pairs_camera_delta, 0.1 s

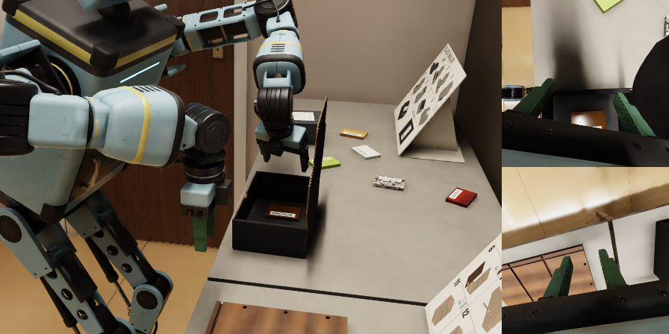R -82 125 966, -2 90 43, 21 -42 88, 40. L 85 -14 1335, 16 60 78, 90 25 -37, 90. Base. Camera 669, 1 -90 -43

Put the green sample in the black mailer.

R: position x=+0 y=+0 z=+0 | L: position x=+7 y=-18 z=+53 rotation rx=-3.4 ry=+5.8 rz=+7.5 | base forward=+0 left=+0 turn_left=+0.0
